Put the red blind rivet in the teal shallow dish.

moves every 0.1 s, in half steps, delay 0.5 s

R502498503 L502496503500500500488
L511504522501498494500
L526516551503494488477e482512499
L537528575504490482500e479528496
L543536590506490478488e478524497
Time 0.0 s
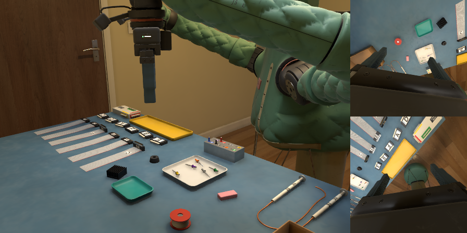C517 R467534556500600500494500600110e490499679 L486534400500600500494500600110e603522378

L544538595506490478500e481502502
L545536596506488475488
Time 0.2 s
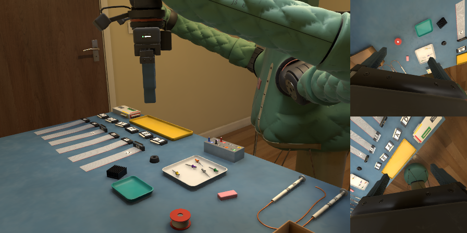C517 R467534556500600500494500600110e490499679 L487534401502600500493500600098e603522378

L547536595508488477500
L547538595508488477488
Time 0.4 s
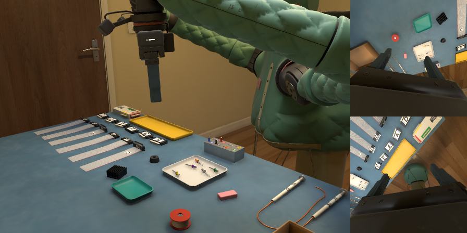C517 R467534557500600500494500600110e490499679 L490537408508600502489499599087e601526378

L547542592508488477500
L546542591506488475489e481486504
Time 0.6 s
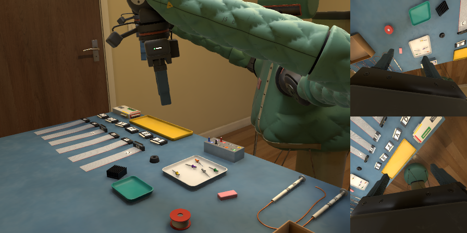C517 R467534556500600500494500600110e490499679 L495542418516599504486498599075e600527377

L546544591506488475500
L546542591508488477488
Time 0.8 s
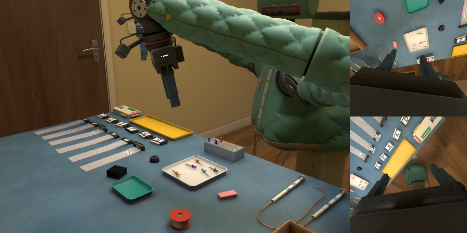C517 R467534557500600500494500600110e490499679 L500546428524597507481498598063e599526378

L546548588508488477500
L548552587508488477500
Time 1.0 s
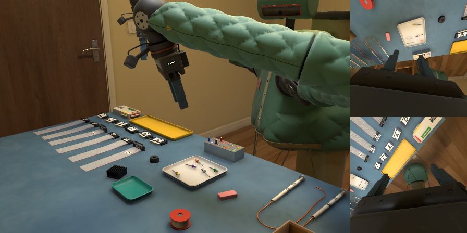C517 R467534557500600500494500600110e490499679 L504551437531594510477497597051e598527378

L547554580508488477500e475490506
L547558572508488477500e475492506
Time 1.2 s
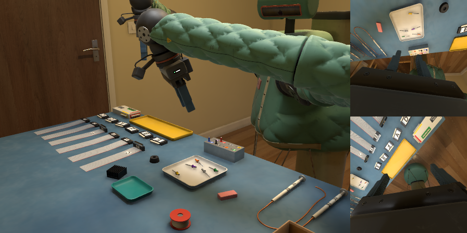C517 R467534556500600500494500600110e490499679 L509556446539591513472498596040e596525378

L541556557507490482500e475512504
L533552540504494489500e480536497
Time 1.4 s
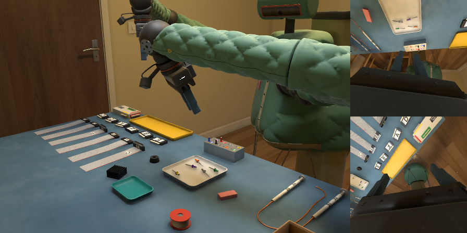C517 R467534557500600500494500600110e490499679 L515562458547586518467498594028e594525378

L521536522e488532497
L510516510e490514500
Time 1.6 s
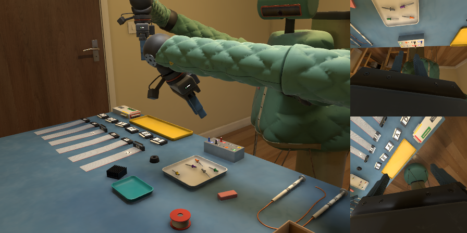C517 R467534556500600500494500600110e490499679 L519567464552583521464499593028e592525379

L504500505500500500500e493498500
R502496503 Le490496503
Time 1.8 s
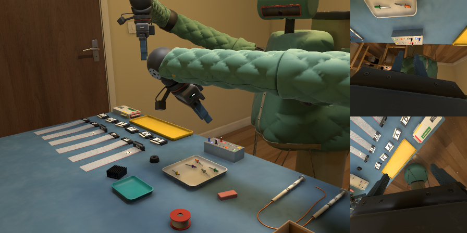C517 R467534557500600500494500600110e490499679 L523573470557578524461500592028e591526379

hold
hold
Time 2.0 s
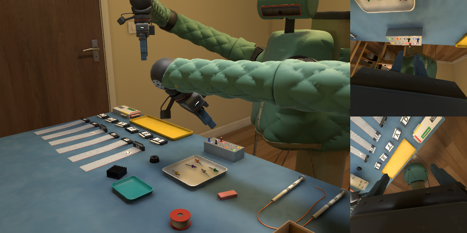C517 R467534556500600500494500600110e490499679 L525578472559577525460500592028e590530378

hold
L503494500
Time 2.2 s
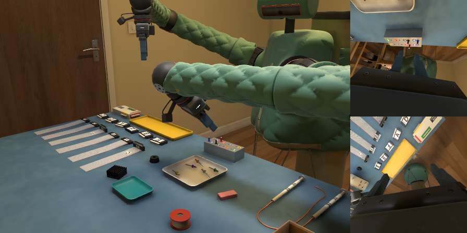C517 R467534556500600500494500600110e490499679 L525578473559577526460500592028e590530378

L502494503
L502496503
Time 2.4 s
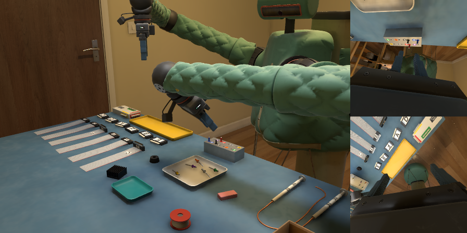C517 R467534556500600500494500600110e490499679 L525578473559577525460500592028e590530378

hold
hold
L516516508500500500495e494518499
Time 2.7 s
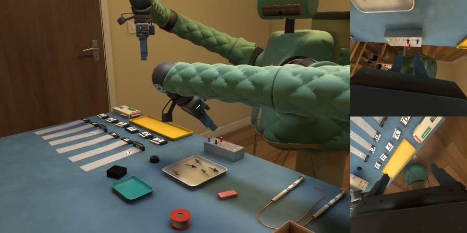C517 R467534556500600500494500600110e490499679 L525578472559577526460500592028e590530378

L529534516500500500490e499532496
L533540518
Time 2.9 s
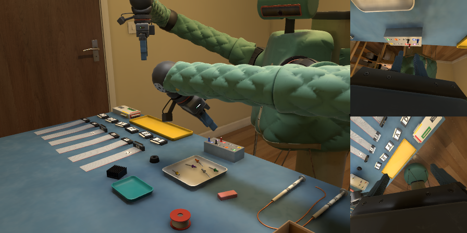C517 R467534556500600500494500600110e490499679 L525578473559577525460500592028e590530378

L529532516
L524528512
L520522510
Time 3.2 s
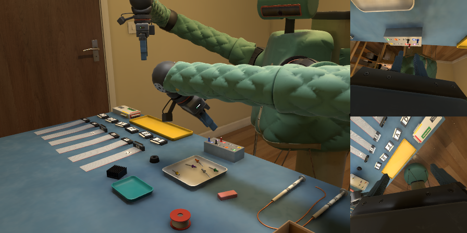C517 R467534556500600500494500600110e490499679 L525578473559577525460500592028e590532378

L513514508
L510508507
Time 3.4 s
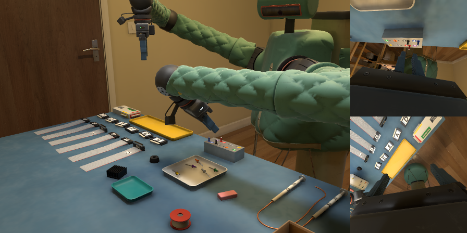C517 R467534556500600500494500600110e490499679 L529583474559577525460500592018e592535377

L508502504
hold
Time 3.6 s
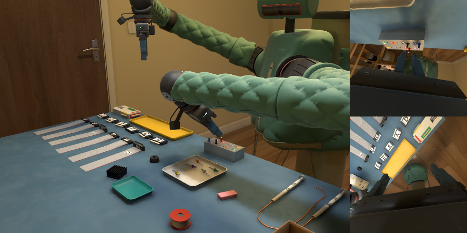C517 R467534556500600500494500600110e490499679 L532586476559577525460500592018e593537377

hold
L501496502500500500482
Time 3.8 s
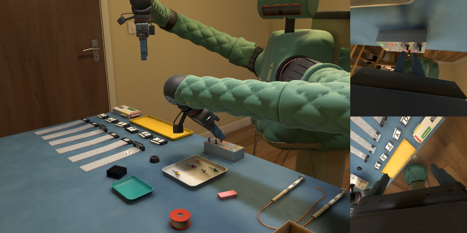C517 R467534556500600500494500600110e490499679 L533589476559577525460500592018e593538377

hold
hold
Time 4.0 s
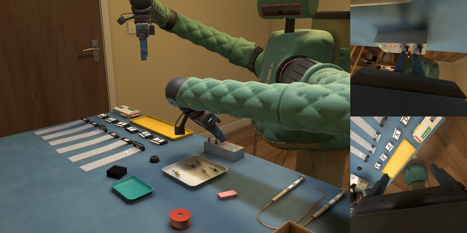C517 R467534556500600500494500600110e490499679 L534590477559577525460500592018e593538377

L501498502
hold
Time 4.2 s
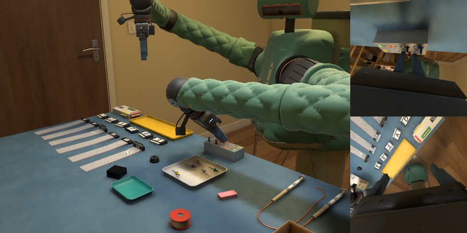C517 R467534556500600500494500600110e490499679 L534590477559577526460500592018e594538377

hold
hold
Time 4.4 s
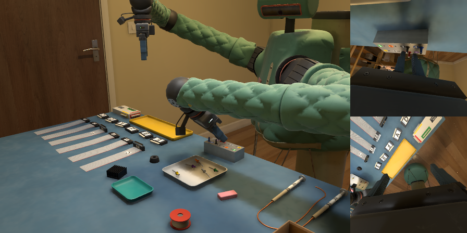C517 R467534556500600500494500600110e490499679 L534590477559577526460500592004e594538377

L501478502
L501456502
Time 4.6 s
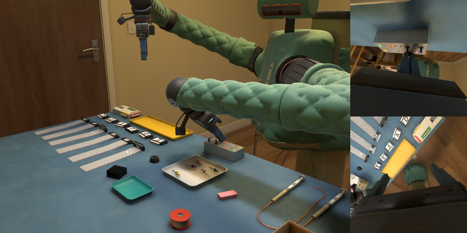C517 R467534556500600500494500600110e490499679 L534590477559577526460500592004e594538377

L502438503
L500434500498500501500
L482440483496500508500e500478503
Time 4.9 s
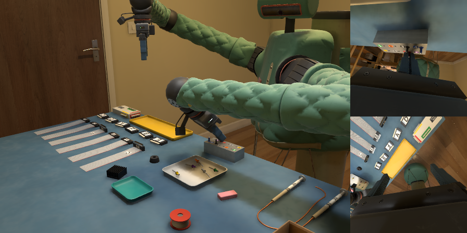C517 R467534556500600500494500600110e490499679 L534590477559577526460500592004e593538377

L461454464492500516500
L443470448488500524500
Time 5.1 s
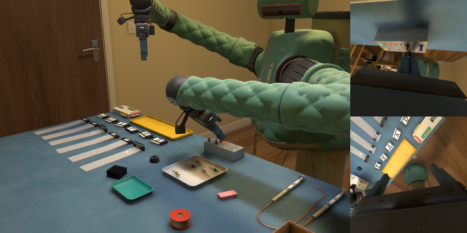C517 R467534556500600500494500600110e490499679 L534586477559577526460500592004e594538377

L436484438486500531500
L432494433485500534500
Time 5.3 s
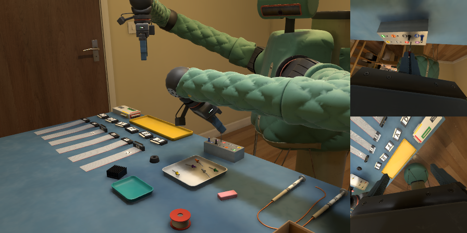C517 R467534556500600500494500600110e490499679 L534579477558577525460500592004e594536377

L429498433485500534500
L429502436485500534500
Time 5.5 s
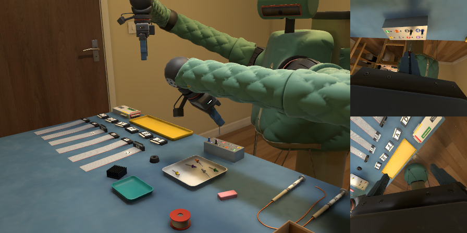C517 R467534556500600500494500600110e490500679 L530574473554581524460500592004e595535377

L428506434484500535500
L428510434482500536500e503502500
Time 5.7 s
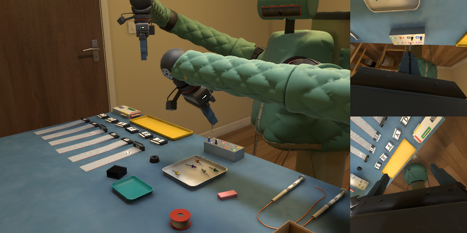C517 R467534556500600500494500600110e490499679 L523573466545587520460500592004e596535377

L428512431484500535500e507500500
L429514433484500535500e509506498
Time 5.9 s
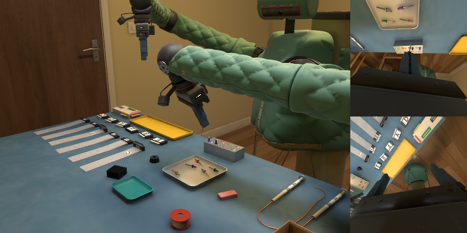C517 R467534556500600500494500600110e490499679 L516573459535593516460500592004e597536376

L429518433484500535500
L428522434484500535500
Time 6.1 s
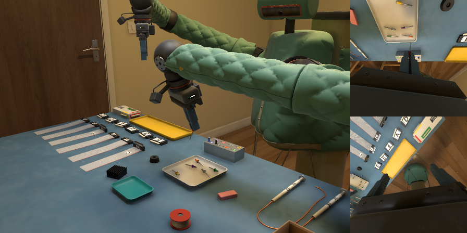C517 R467534556500600500494500600110e490500679 L508573452523597511460500592004e599537376

L428526434484500535500
L432532436484500535500
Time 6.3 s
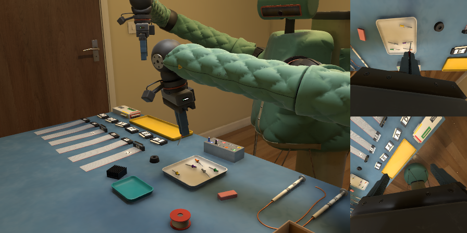C517 R467534556500600500494500600110e490499679 L500575445511599505460500592004e600537376

L437536443485500534500
L451540454487500530500
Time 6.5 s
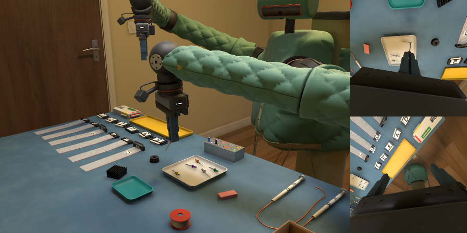C517 R467534556500600500494500600110e490500679 L493577438500600500460500591004e601539376

L463538468488502524500
L481524482
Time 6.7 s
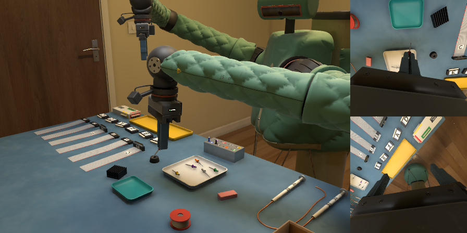C517 R467534556500600500494500600110e490499679 L483581429485599493459500591004e602541375

L495508496
L500498503500500503500
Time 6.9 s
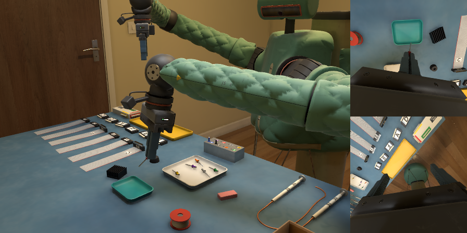C517 R467534556500600500494500600110e490500679 L478584424476597489459500591004e604543375

hold
hold
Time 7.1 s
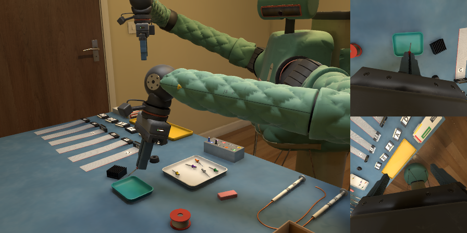C517 R467534556500600500494500600110e490500679 L474588420468594486460500591004e605545375

hold
hold
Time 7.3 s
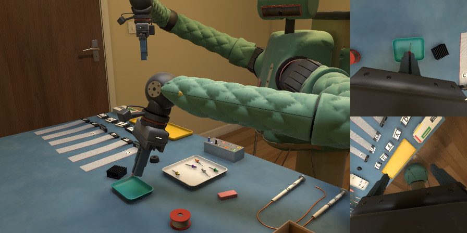C517 R467534556500600500494500600110e490499679 L473590419466593485460500592004e606546375

L502496503
hold
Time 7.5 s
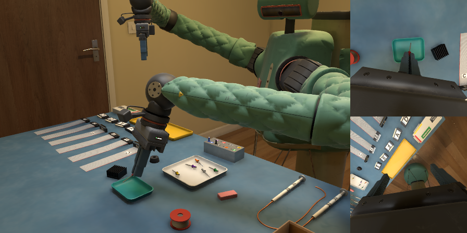C517 R467534556500600500494500600110e490500679 L473590420466593485460500592004e606546375

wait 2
L502512503494500512500
L502526503490500523500
L502530503489500526500
L501524502491500522500
L501518502494500515500
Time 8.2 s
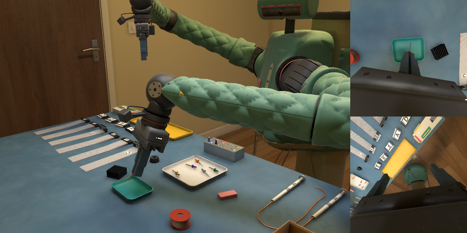C517 R467534556500600500494500600110e490500679 L473590420466593485460500592004e606546375

L502512503
L501504502
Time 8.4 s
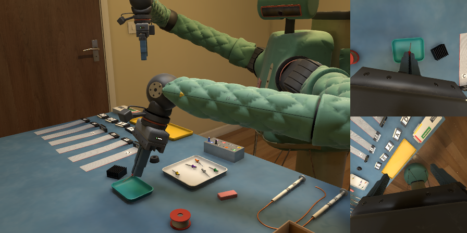C517 R467534556500600500494500600110e490500679 L473592420461590482460501592004e609549375

hold
L501496502
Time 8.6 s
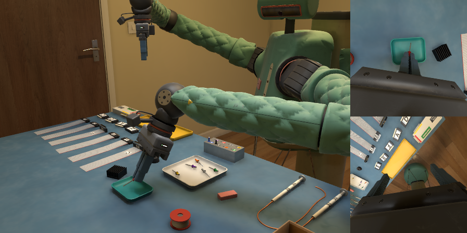C517 R467534556500600500494500600110e490499679 L473595420453586479460500592004e612551374

hold
L502496503498500501515
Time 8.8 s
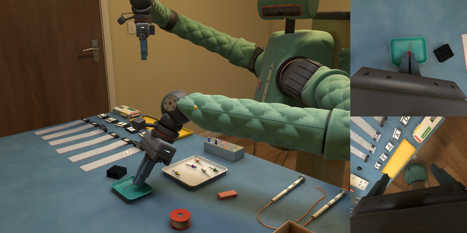C517 R467534556500600500494500600110e490500679 L473597420449583478460500592004e613552374

hold
hold
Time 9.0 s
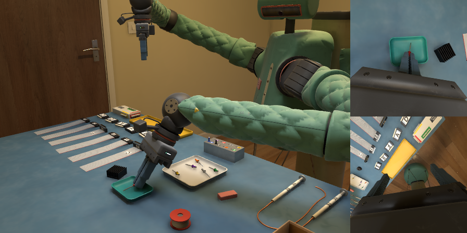C517 R467534556500600500494500600110e490500679 L473598420449583478460500592004e613552374

hold
L501490502
L501468502
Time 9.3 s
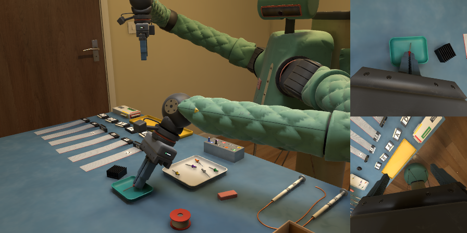C517 R467534556500600500494500600110e490500679 L473598420449583478460500592004e613552374

L504440502500500500532
L509416506
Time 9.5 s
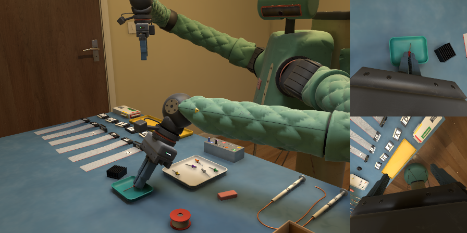C517 R467534556500600500494500600110e490500679 L473598420449583477460500592019e613552375

L513402508
L517402510
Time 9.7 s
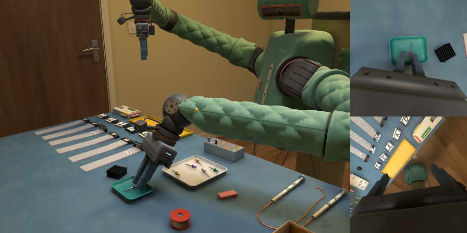C517 R467534556500600500494500600110e490500679 L473598420449583477460500592019e613552374

L520410510
L513444508
